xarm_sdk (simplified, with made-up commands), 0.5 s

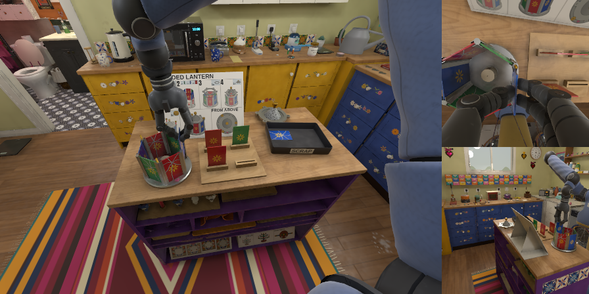R 627 40 174, 0 -8 -100, -6 -100 8, 0, tips 0 -10 176, 15 8 178, -15 9 177. Camera 138 -18 555, 72 -13 -68, -18 -98 0
arm.set_servo_cartesian([627.0, 40.3, 174.5, 175.6, -0.5, -3.2])
arm.set_gripper_position(0)
arm.move_thumb(0.0, -10.3, 175.8)
arm.move_index(15.2, 8.4, 178.0)
arm.move_middle(-15.2, 8.7, 177.3)

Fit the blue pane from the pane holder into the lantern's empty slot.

arm.set_servo_cartesian([626.7, 40.3, 126.3, 175.8, -0.7, -3.2])
arm.move_thumb(0.0, 17.8, 159.8)
arm.move_index(15.2, -16.6, 165.0)
arm.move_middle(-15.2, -13.2, 165.5)
